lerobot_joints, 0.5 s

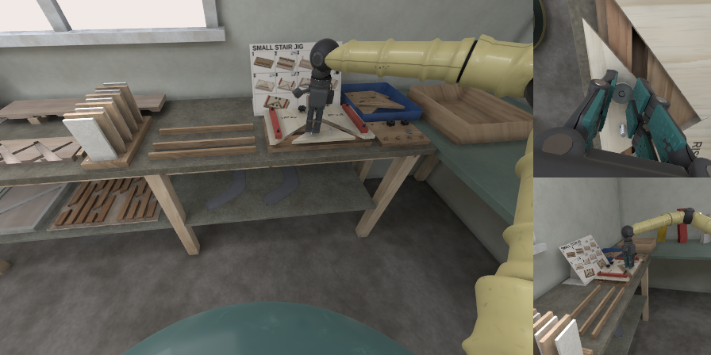R joints 116 39 65 91 110 82 -29, 814 -203 78, 0 -1 -100, 97 -25 0, 23. Torso joints 405. Base. Head -2 45. Camera 132 -4 494, 71 -3 -71, -4 -100 0
{"j1.pos": 116.1, "j2.pos": 38.9, "j3.pos": 64.8, "j4.pos": 91.1, "j5.pos": 109.7, "j6.pos": 82.2, "j7.pos": -29.1, "grip.pos": 21, "t1.pos": 405.1, "forward.pos": 0.0, "left.pos": 0.0, "turn_left.pos": 0.0, "pan.pos": -2.3, "tilt.pos": 44.9}

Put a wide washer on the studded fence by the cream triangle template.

{"j1.pos": 115.3, "j2.pos": 39.0, "j3.pos": 64.3, "j4.pos": 91.7, "j5.pos": 109.0, "j6.pos": 81.0, "j7.pos": -28.7, "grip.pos": 34, "t1.pos": 405.1, "forward.pos": 0.0, "left.pos": 0.1, "turn_left.pos": 0.0, "pan.pos": -2.3, "tilt.pos": 44.9}
